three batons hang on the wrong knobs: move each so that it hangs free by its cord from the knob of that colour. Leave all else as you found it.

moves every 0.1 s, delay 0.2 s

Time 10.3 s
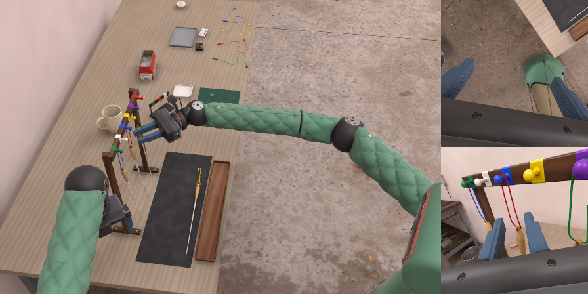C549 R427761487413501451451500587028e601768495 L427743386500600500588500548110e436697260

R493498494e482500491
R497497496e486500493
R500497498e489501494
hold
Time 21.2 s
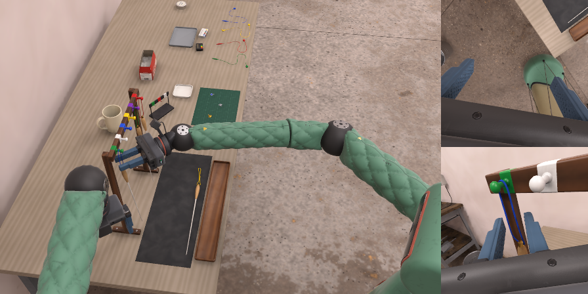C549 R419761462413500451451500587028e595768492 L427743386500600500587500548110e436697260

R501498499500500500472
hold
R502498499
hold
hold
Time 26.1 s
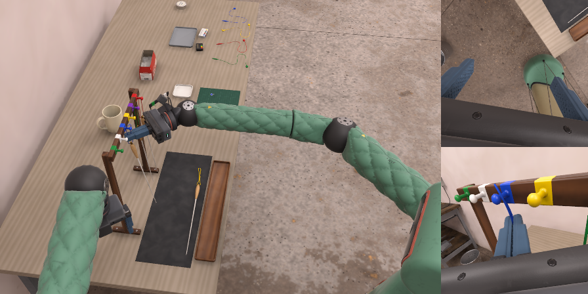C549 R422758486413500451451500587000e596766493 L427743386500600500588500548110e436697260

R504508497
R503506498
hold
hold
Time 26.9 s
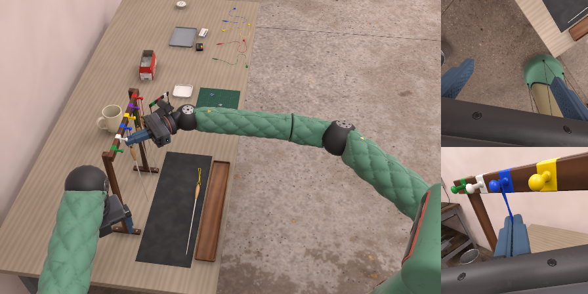C549 R423761485413500451451500587000e597768493 L427743386500600500587500548110e436697260

R502498500500500500528
R502497500
R503497500
R505497501
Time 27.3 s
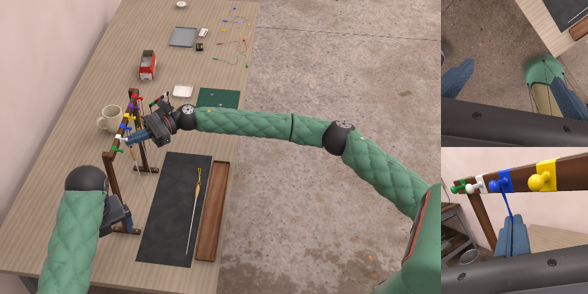C549 R423761485413500451451500587015e597768493 L427743386500600500588500548110e436697260

R510497503
R514497506
R519498509e508501503
R522498511e510499505
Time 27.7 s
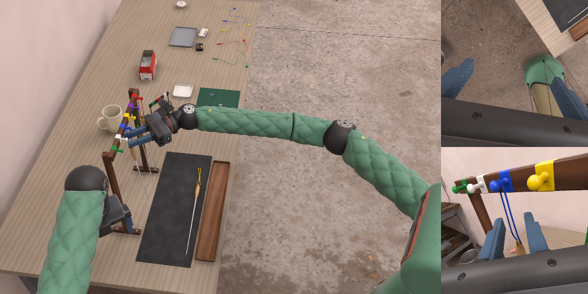C549 R425761486413500451451500587028e600768495 L427743386500600500588500548110e436697260

R519498511e507501503
R515498507e503503501
R508498502e497504498
hold
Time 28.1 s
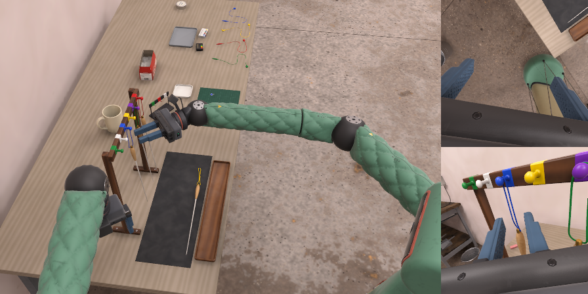C549 R433761491413500451451500587028e607768498 L427743386500600500587500548110e436697260

hold
hold
hold
hold
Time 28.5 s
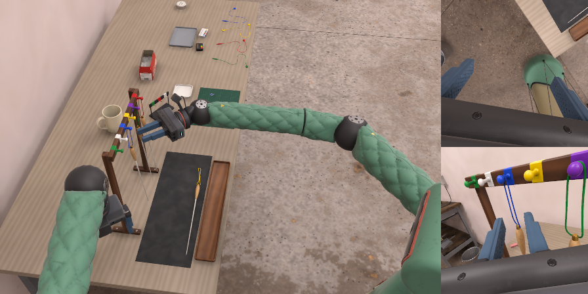C549 R433761491413500451451500587028e607768498 L427743386500600500588500548110e436697260

R503498500
hold
R502498500
hold
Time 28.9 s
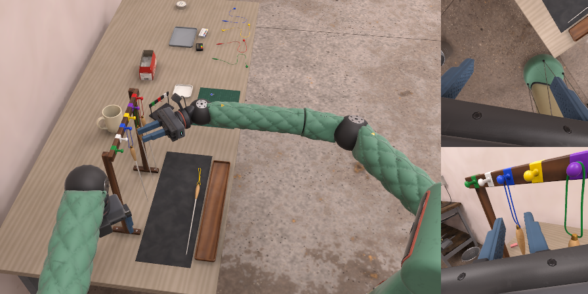C549 R434761491413500451451500587028e608768498 L427743386500600500588500548110e436697260

hold
R504498509500500500497
R506498519
R508498527
R507498529
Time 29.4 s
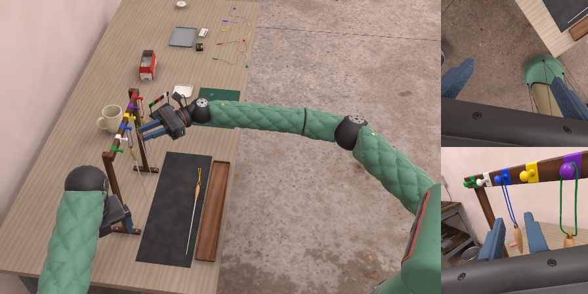C549 R435761495413500451451500587025e608768498 L427743386500600500588500548110e436697260

R506498531
R504498529
R500498524
R496498515
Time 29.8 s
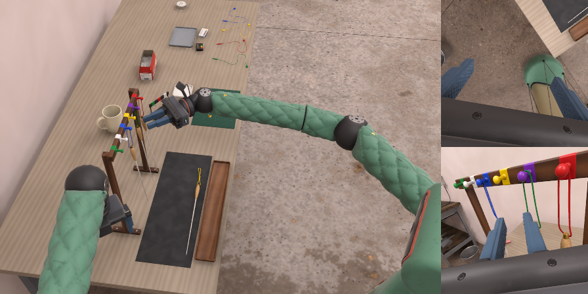C549 R437761509413500451451500587025e607767498 L427743386500600500588500548110e436697260

R490498503
R486498493
R484498489
R486498489
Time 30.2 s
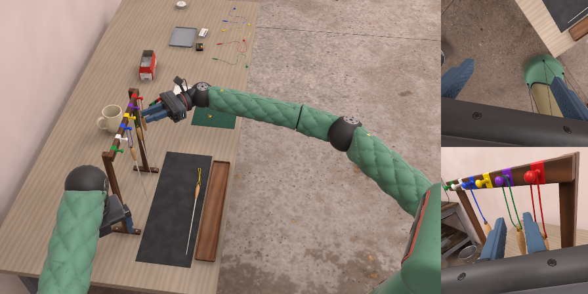C549 R432761511413500451451500587025e600767495 L427743386500600500588500548110e436697260

R489498492
R492498493
R497497496
hold
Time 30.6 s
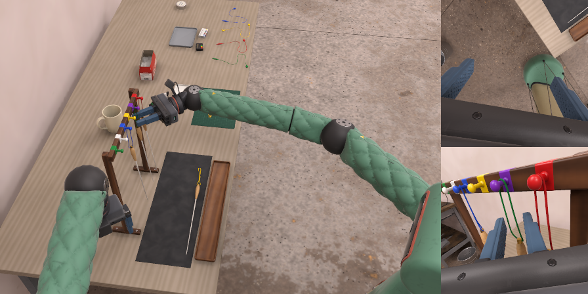C549 R426761508413500451451500587025e595767493 L427743386500600500588500548110e436697260

hold
hold
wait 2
R501499499
hold
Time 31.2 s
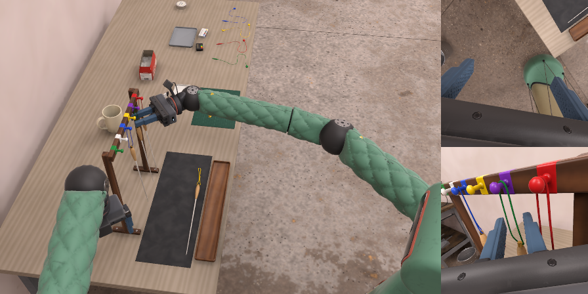C549 R426761508413500451451500587025e595766492 L427743386500600500587500548110e436697260

R502498499
hold
hold
R502498499500500500475
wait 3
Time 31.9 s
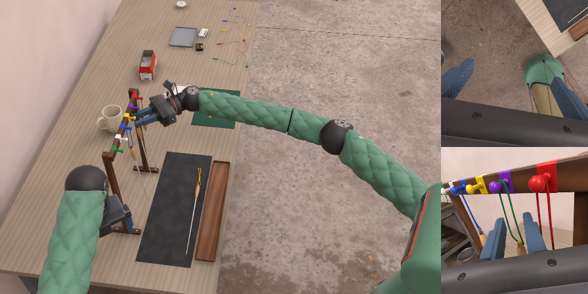C549 R426761508413500451451500587019e595767492 L427743386500600500588500548110e436697260

hold
hold
R502497499
R504494499e492497495
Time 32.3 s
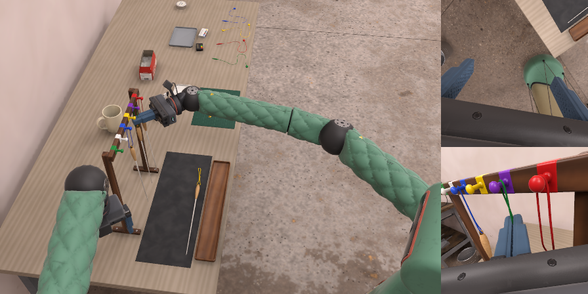C549 R426761508413500451451500587000e595767492 L427743386500600500588500548110e436697260

R506491500e493494497
R508490501
R509492500
R509494497
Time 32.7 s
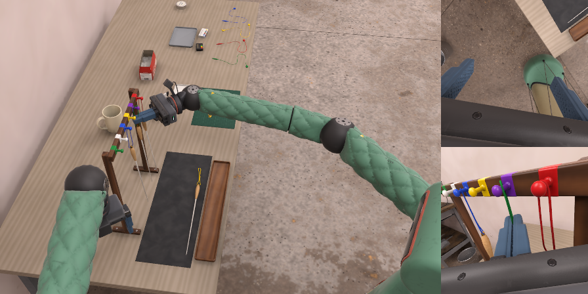C549 R427759508413500451451500587000e596764494 L427743386500600500588500548110e436697260

R508497494
R509498492
R511498494
R512498493
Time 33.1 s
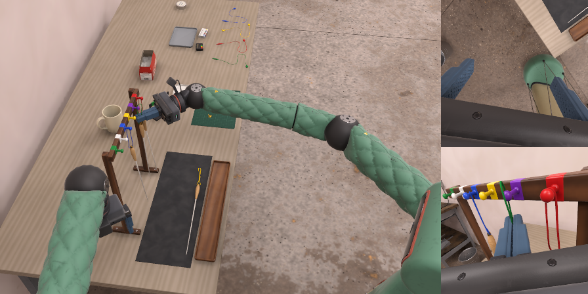C549 R430758506413500451451500587000e601765496 L427743386500600500588500548110e436697260

R512499489
R509499480
R505498471
R501497460
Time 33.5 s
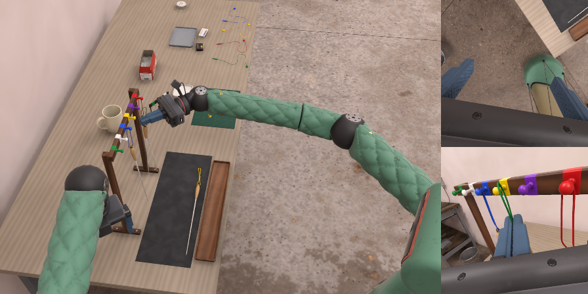C549 R434758501413500451451500587000e606766498 L427743386500600500588500548110e436697260

R498496455
R496496452e490500496
R495496450e487499495
R494498453e485499494
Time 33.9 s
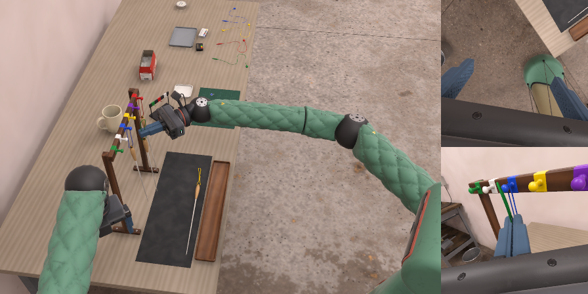C549 R432758482413500451451500587000e607766498 L427743386500600500588500548110e436697260

R492499455
R493499463
R495499471
R498499484
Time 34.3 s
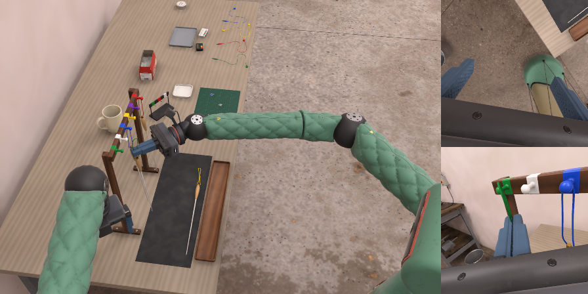C549 R429758466413500451451500587000e604764497 L427743386500600500588500548110e436697260

hold
hold
hold
R502498499
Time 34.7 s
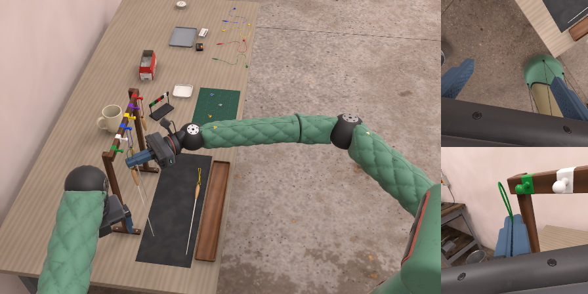C549 R427758460413500451451500587000e602764496 L427743386500600500588500548110e436697260

hold
hold
hold
hold
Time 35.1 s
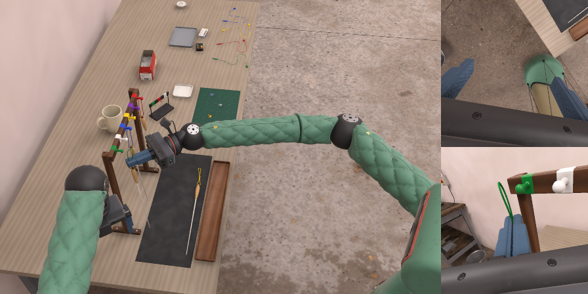C549 R427758460413500451451500587000e602764496 L427743386500600500587500548110e436697260

hold
hold
hold
R499498499
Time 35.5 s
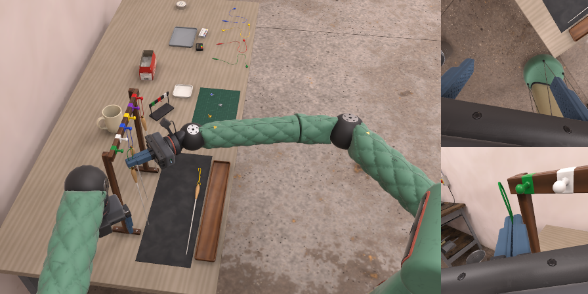C549 R427758460413500451451500587000e602764496 L427743386500600500587500548110e436697260

R495498499
R493498499
R493498499
R494499501
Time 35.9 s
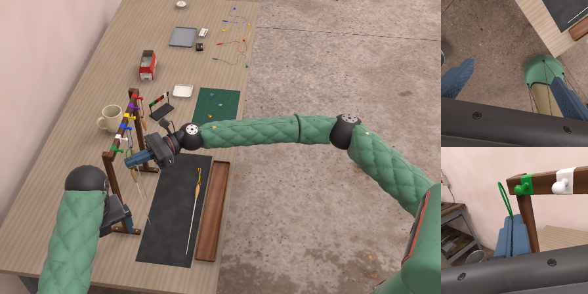C549 R426758460413500451451500587000e600764495 L427743386500600500588500548110e436697260

R494499503
R496498504
R498497505
R499498506
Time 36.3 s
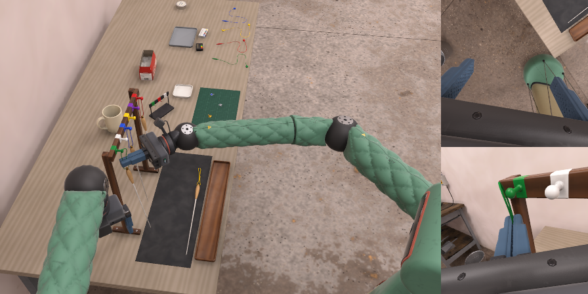C549 R422758461413500451451500587000e597765494 L427743386500600500588500548110e436697260

R498498505
R498498503
R497498501
R497499499
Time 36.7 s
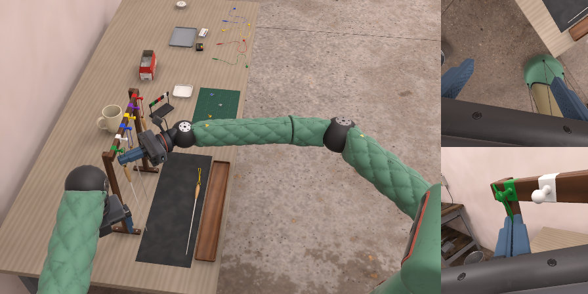C549 R420758463413500451451500587000e596765493 L427743386500600500588500548110e436697260

R497499498
R500502498
R502506497
R503507497
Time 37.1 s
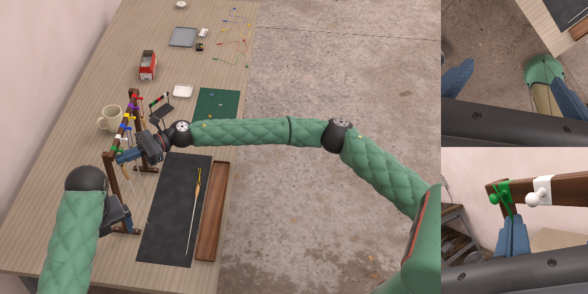C549 R419759463413500451451500587000e594765492 L427743386500600500588500548110e436697260

R503505497
R502502498
R502500499
hold
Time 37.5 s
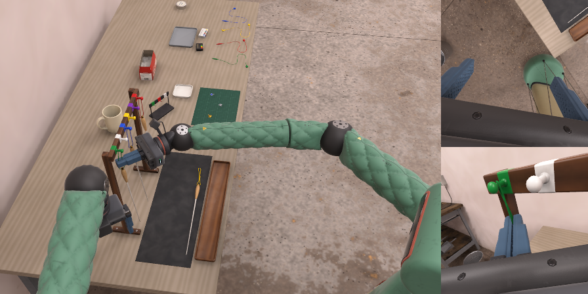C549 R419762462413500451451500587000e594768492 L427743386500600500588500548110e436697260

hold
hold
hold
R502498499501500500528
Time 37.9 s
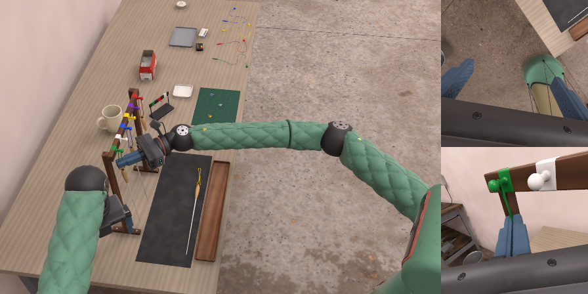C549 R419762462413500451451500587000e594768492 L427743386500600500587500548110e436697260

R502497499
R503497500500500500500
R505496501
R509497503
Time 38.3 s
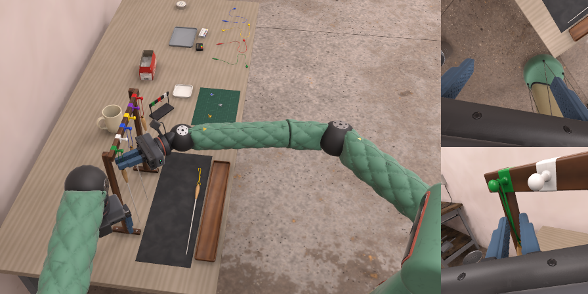C549 R419762462413500451451500587028e595768492 L427743386500600500588500548110e436697260

R514497507
R523498513
R531498517
R538498521e529502512
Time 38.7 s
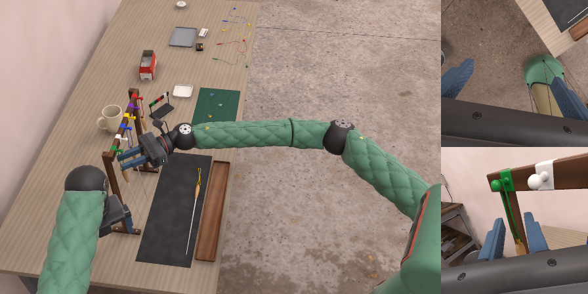C549 R423761465413500451451500587028e600768495 L427743386500600500588500548110e436697260

R541498522
R538498521
R532499517
R523498512
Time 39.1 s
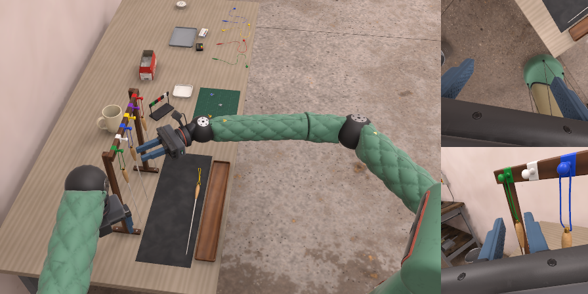C549 R441761474413500451451500587028e616768501 L427743386500600500587500548110e436697260

R514498506
R507498503
hold
hold
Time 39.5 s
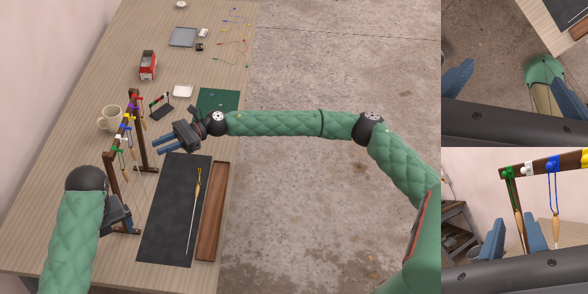C549 R447761478413500451451500587028e622769503 L427743386500600500588500548110e436697260

hold
hold
hold
hold
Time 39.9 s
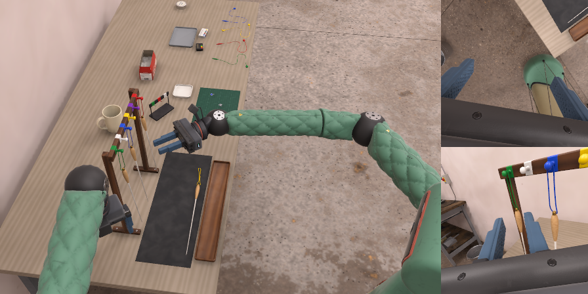C549 R448761478413500451451500587028e623769503 L427743386500600500588500548110e436697260

hold
hold
hold
hold
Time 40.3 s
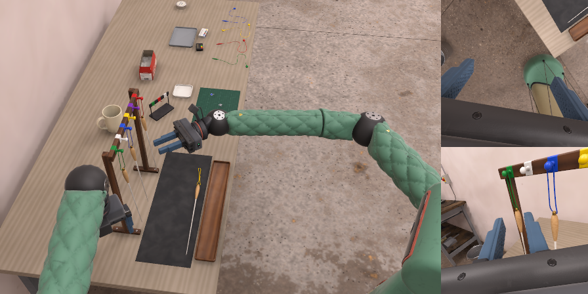C549 R448761478413500451451500587028e623769503 L427743386500600500588500548110e436697260

hold
hold
hold
hold
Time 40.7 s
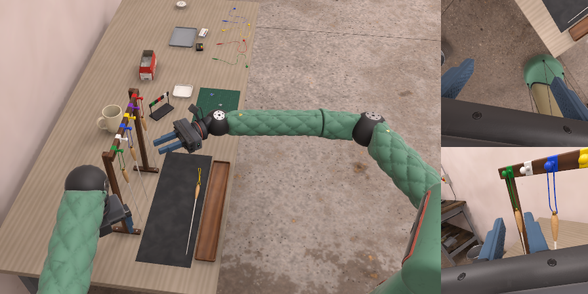C549 R448761478413500451451500587028e623769503 L427743386500600500588500548110e436697260

done
